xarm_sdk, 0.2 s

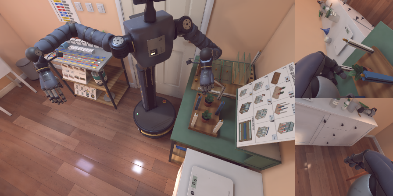R 161 -622 357, 0 0 -100, 100 0 0, 96, tips 15 -12 123, 21 106 124, 4 106 125, -13 107 122, -28 104 102. L 460 154 224, 26 21 -94, -69 72 -3, 19, tips 15 -23 124, 15 -71 125, 6 -43 74, -10 -40 66, -22 -39 59. Base. Camera 835 -378 913, -58 22 -79, 44 89 -8
right.set_servo_cartesian([161.2, -621.9, 356.7, -179.8, -0.1, 90.1])
right.set_gripper_position(850)
right.move_thumb(15.0, -12.1, 123.0)
right.move_index(21.1, 105.7, 124.2)
right.move_middle(4.0, 106.4, 125.3)
right.move_ring(-12.5, 106.7, 121.6)
right.move_little(-28.2, 104.4, 102.2)
left.set_servo_cartesian([460.5, 154.2, 224.3, -177.9, 19.4, -135.5])
left.set_gripper_position(166)
left.move_thumb(15.1, -23.0, 124.3)
left.move_index(15.2, -70.6, 125.4)
left.move_middle(6.2, -43.0, 73.9)
left.move_ring(-9.8, -40.2, 65.8)
left.move_little(-21.7, -38.9, 59.0)
base.move(0.0, 0.0, 0.0)

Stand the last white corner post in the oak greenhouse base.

right.set_servo_cartesian([160.5, -620.5, 357.6, -179.9, 0.0, 90.1])
right.move_thumb(14.9, -12.0, 123.1)
right.move_index(21.1, 105.6, 124.3)
right.move_ring(-12.6, 106.7, 121.6)
left.set_servo_cartesian([460.3, 207.0, 233.1, -177.9, 18.3, -130.5])
left.set_gripper_position(165)
left.move_thumb(15.5, -23.3, 124.4)
left.move_index(15.8, -70.3, 125.2)
left.move_middle(6.1, -42.7, 73.4)
left.move_ring(-10.0, -40.0, 65.5)
left.move_little(-21.6, -38.9, 59.4)
